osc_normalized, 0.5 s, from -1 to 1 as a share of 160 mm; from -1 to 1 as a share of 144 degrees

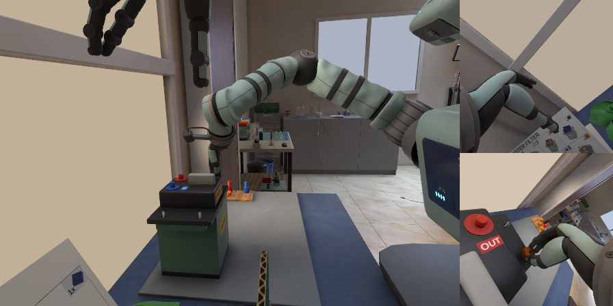R 572 -179 199, -1 0 -100, 30 -96 -1, 14, tips 13 26 105, 20 53 105, 6 52 105. L 538 242 444, 34 0 -94, -94 0 -34, 81, tips 13 10 103, 18 -89 104, 3 -90 105. Base. Camera 426 501 413, 15 -96 -22, -99 -15 -4

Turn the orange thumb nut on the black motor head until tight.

[-0.002, -0.007, 0.034, 0.004, -0.002, 0.419, 0.64, 0.000, 0.000, 0.000, 0.000, 0.000, 0.000, -0.002, -0.002, -0.005, -0.004, -0.009, 0.003, 0.000, 0.000, 0.000, -1.00, 0.000, 0.000, 0.000, 0.000, 0.000, 0.000, 0.000, 0.000, 0.000, 0.000, 0.000, 0.000]
